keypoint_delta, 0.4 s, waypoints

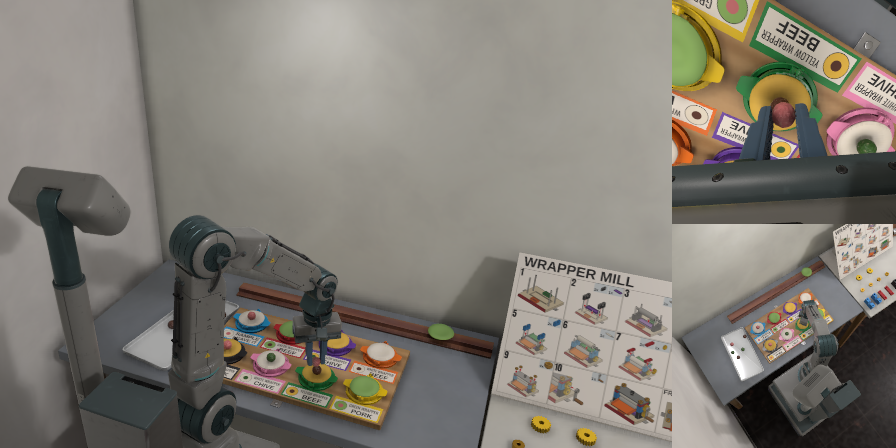R -15 982 1163, 0 100 0, -98 0 -22, 21. Base. Camera 1071, 2 46 89, 100 -3 0

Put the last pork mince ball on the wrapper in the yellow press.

R600506473497501498505501503 B500500500
